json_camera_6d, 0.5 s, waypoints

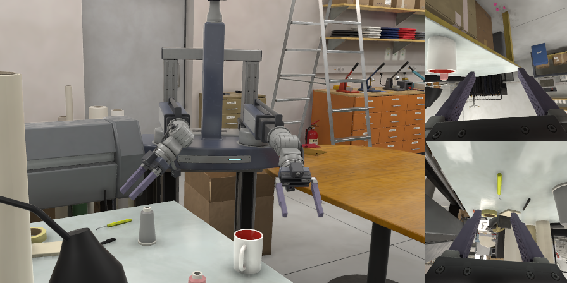R -248 151 1393, -64 71 -30, 58 18 -79, 55. L 227 178 1193, 5 70 -72, 100 1 8, 80. Camera 534, 2 -98 -21
{"right": {"position": [-0.248, 0.151, 1.393], "rotation": [0.505, 0.685, 0.525, 0.579, 0.183, -0.795], "gripper": 0.055}, "left": {"position": [0.227, 0.178, 1.193], "rotation": [-0.063, 0.718, 0.694, 0.997, 0.012, 0.078], "gripper": 0.080}}

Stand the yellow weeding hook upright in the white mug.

{"right": {"position": [-0.250, 0.212, 1.406], "rotation": [0.507, 0.683, 0.526, 0.579, 0.182, -0.795], "gripper": 0.055}, "left": {"position": [0.225, 0.239, 1.206], "rotation": [-0.063, 0.718, 0.693, 0.997, 0.012, 0.078], "gripper": 0.080}}
